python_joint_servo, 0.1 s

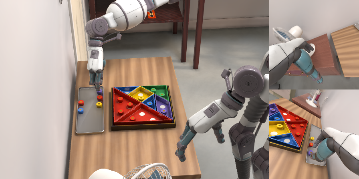R joints 40 49 -41 77 89 -57 -54, 691 -358 55, 2 4 -100, 54 84 5, 13, tips 21 35 153, 23 82 155, 9 54 93. L joints 34 61 -32 123 41 -75 45, 591 317 247, 0 0 -100, -100 0 0, 119, tips 21 13 152, 30 -130 154, 6 -130 154. Torso joints 569. Base. Camera 1117 1041 1132, -31 -73 -61, -91 40 -1
right.servo_j([0.707, 0.851, -0.708, 1.342, 1.551, -0.994, -0.936])
right.gripper.move(0.013)
right.move_thumb(0.021, 0.035, 0.153)
right.move_index(0.023, 0.082, 0.155)
right.move_middle(0.009, 0.054, 0.093)
left.servo_j([0.586, 1.064, -0.561, 2.139, 0.717, -1.315, 0.792])
left.gripper.move(0.119)
left.move_thumb(0.021, 0.013, 0.152)
left.move_index(0.030, -0.130, 0.154)
left.move_middle(0.006, -0.130, 0.154)
torso.move(0.569)
base.move(0.000, 0.000, 0.000)

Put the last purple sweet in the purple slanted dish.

right.servo_j([0.703, 0.849, -0.708, 1.339, 1.543, -0.985, -0.940])
left.servo_j([0.585, 1.064, -0.561, 2.138, 0.718, -1.314, 0.791])
